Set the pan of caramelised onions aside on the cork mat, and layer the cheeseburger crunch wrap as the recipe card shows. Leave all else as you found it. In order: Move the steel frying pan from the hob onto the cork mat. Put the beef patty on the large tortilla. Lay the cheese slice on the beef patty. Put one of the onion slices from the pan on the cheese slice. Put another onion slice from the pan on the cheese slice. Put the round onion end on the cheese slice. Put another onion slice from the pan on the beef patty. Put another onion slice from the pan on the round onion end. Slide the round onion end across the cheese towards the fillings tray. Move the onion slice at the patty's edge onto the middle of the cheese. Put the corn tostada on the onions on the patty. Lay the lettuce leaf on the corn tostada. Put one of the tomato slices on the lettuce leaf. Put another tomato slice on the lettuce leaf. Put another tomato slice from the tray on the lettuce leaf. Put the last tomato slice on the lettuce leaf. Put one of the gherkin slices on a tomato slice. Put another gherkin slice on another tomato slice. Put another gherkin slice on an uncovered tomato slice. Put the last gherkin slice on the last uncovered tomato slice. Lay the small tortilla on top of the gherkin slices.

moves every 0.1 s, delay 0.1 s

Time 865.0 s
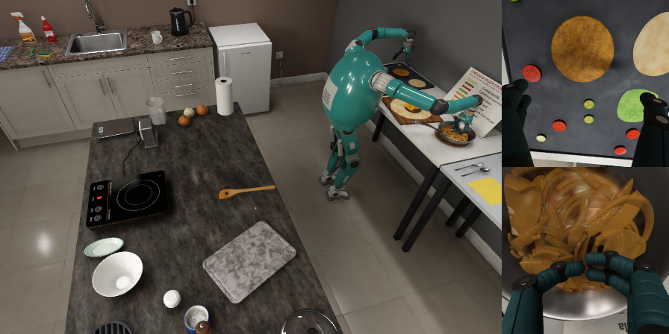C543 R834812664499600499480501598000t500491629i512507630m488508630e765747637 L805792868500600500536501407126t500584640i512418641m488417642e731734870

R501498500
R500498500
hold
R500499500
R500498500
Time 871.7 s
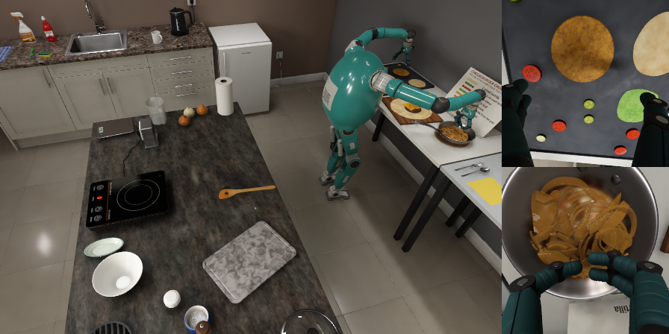C543 R833802662499600499480501598012t500485631i512514631m488514631e764743635 L805792868499600500536501407126t500584640i512418641m488417642e731734870

R499481498
R500483498501500500500
R500487498
R500492498
R500496499
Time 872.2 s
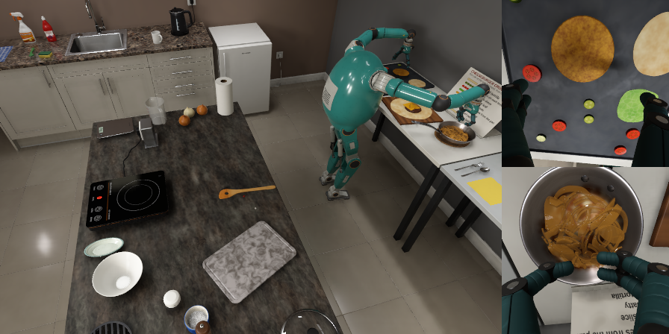C543 R833793661499600500480500598028t500477630i512522631m488522631e764739634 L805792868499600500536501407126t500584640i512418641m488417642e731734870

R500499500
hold
hold
R499502502500509500500t500492500i500508500m500507500
R497503504500520500500t500491500i500509500m500509500
R496505506500529500500
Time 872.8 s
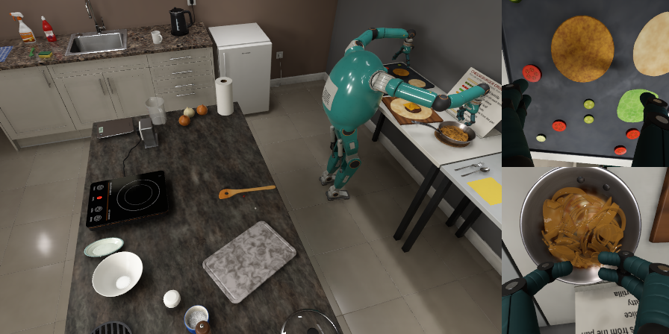C543 R833793662500600500494500600038t500472630i512527631m488527631e764739634 L805792868499600500536501407126t500584640i512418641m488417642e731734870

R495506507500536500500
R494507509500540500500
R494506509500541500500e499501499
R494506509500541501500e499500499
R494506508501541501500
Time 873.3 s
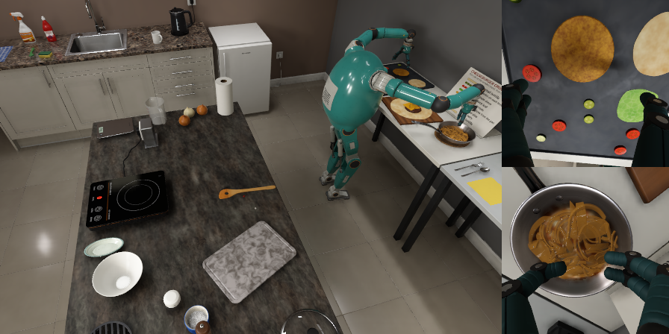C543 R830796667500600500563500577046t500468630i512531631m488531631e763740633 L805792868500600500536501407126t500584640i512418641m488417642e731734870

R495508509501541501500
R495506509500541500500
R494506508500540500500
R494506508500538500500
R496505506500531501500
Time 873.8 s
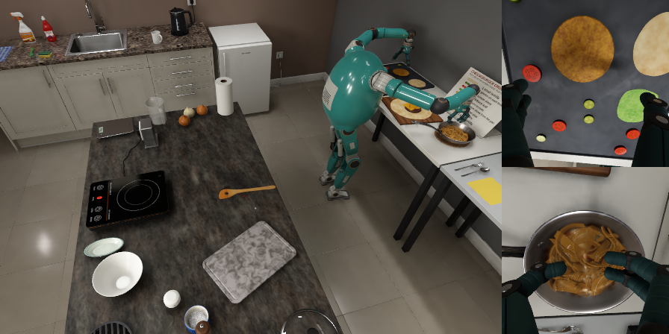C543 R827799671500600500598500519046t500468630i512531631m488531631e763743633 L805792868500600500536501407126t500584640i512418641m488417642e731734870

R497504504500522501500
R499502502500512500500
hold
hold
R499510502500506500500t500501500i500499500m500499500
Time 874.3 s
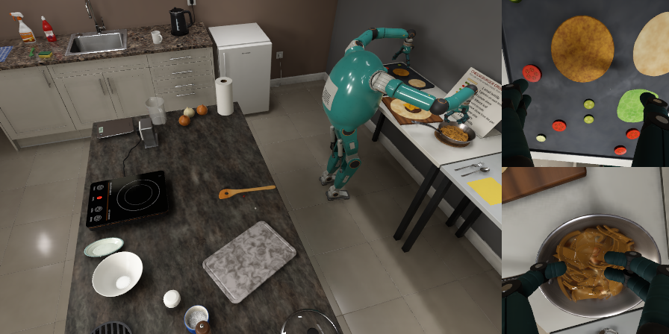C543 R826801672500600500600500491046t500468630i512531631m488531631e763744633 L805792868499600500536501407126t500584640i512418641m488417642e731734870

R498520504500511500500i500498499m500498499
R499523503501507500500i500499500m500499500
R500520501e499506501
R500516500e500503501
R500512500
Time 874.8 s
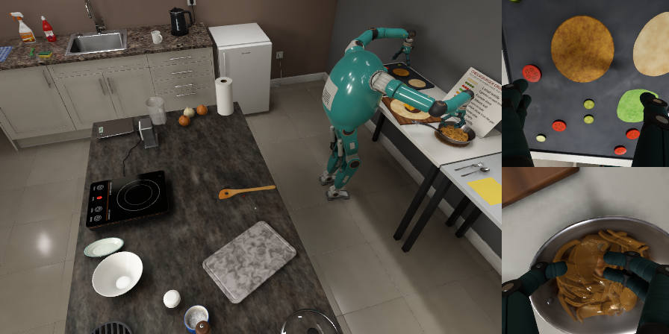C543 R826811674500600500598500481044t500469630i512530631m488530631e762748634 L805792868500600500536501407126t500584640i512418641m488417642e731734870

R499508500
Rt500499500
hold
hold
Rt500498501
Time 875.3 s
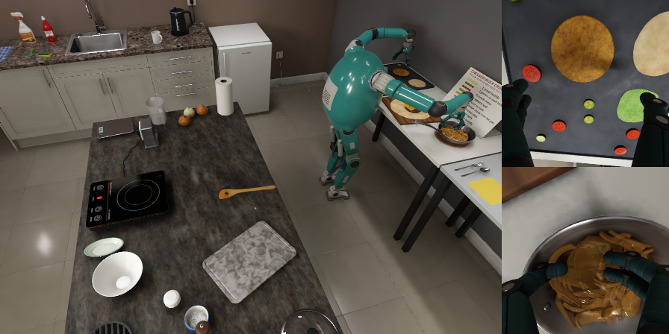C543 R825813673500600501598500481043t500470629i512530631m488530631e762749634 L805792868499600500536501407126t500584640i512418641m488417642e731734870

R500502501t500505501i500495500m500495500
R500503501
R500504500i500495500m500495500
Ri500495500m500495500
R500504499t500501501i500501500m500495500
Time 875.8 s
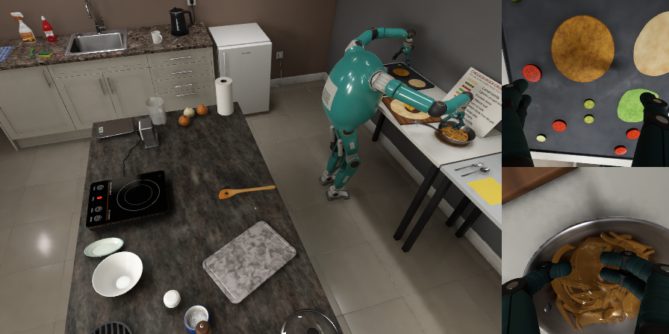C543 R825813674500600501598500481032t500475628i512524630m488525631e762749634 L805792868500600500536501407126t500584640i512418641m488417642e731734870

R500505499t500501501m500495500
Rt500502501m500495500
Ri500501500m500495500
Rt500502502m500499500
Rt500498502i500499500m500499499
